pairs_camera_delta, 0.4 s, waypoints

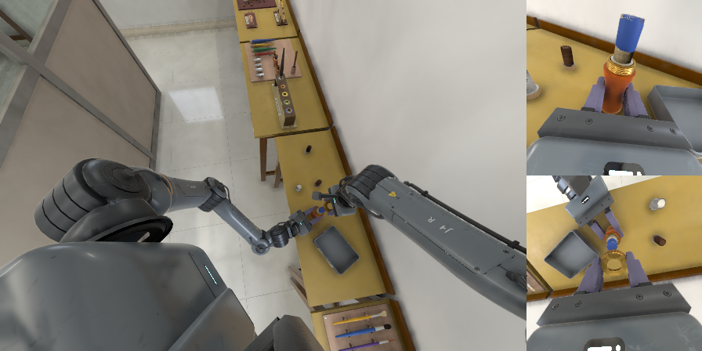R 249 113 650, 0 35 94, -12 -93 35, 42. L 239 166 782, 85 -37 37, 49 81 -31, 34. Base. Camera 827, 0 -36 -93

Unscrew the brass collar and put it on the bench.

R: position x=+71 y=+27 z=+99 rotation rx=+0.0 ry=+10.1 rz=+26.0 grip=-9 | L: position x=+0 y=+0 z=+0 grip=-34 | base forward=+0 left=+0 turn_left=+0.0
